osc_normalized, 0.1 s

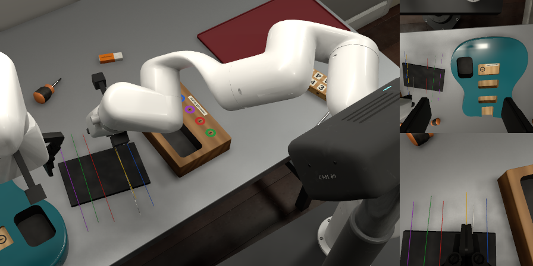R 503 58 83, 46 -7 -88, -16 -99 0, 0. L 338 299 288, 0 0 -100, 0 100 0, 89. Camera -248 387 1164, 47 -37 -80, -54 -84 7

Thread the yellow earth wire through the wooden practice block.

[-0.011, -0.030, 0.025, -0.001, 0.009, 0.049, 1.00, 0.000, 0.000, 0.000, 0.000, 0.000, 0.000, -1.00]
